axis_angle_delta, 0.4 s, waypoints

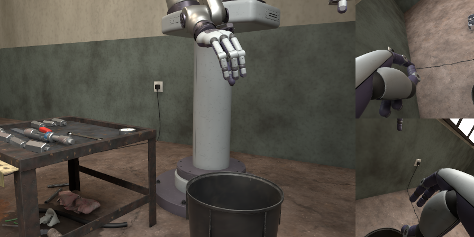R 411 386 207, -3 39 -92, 62 73 28, 47, tips 16 20 137, 25 83 138, 5 83 138, -15 84 134. L 351 596 330, 0 0 -100, -91 -41 0, 0, tips 36 -86 104, 29 -124 133, 5 -28 83, -11 -25 77. Camera 1004 777 211, -70 -70 -15, -70 71 0

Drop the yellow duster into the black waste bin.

right position: -0.1 -0.3 1.0; rotation: -0.59 0.70 0.39 0.3; gripper: 4.7; thumb: 0.0 0.0 0.0; index: 0.0 0.0 0.0; middle: 0.0 0.1 0.0; ring: 0.0 0.0 0.0
left position: 0.0 0.0 0.0; thumb: 0.0 0.0 0.1; index: 0.0 0.0 0.0; middle: 0.0 0.0 0.0; ring: 0.0 0.0 0.0
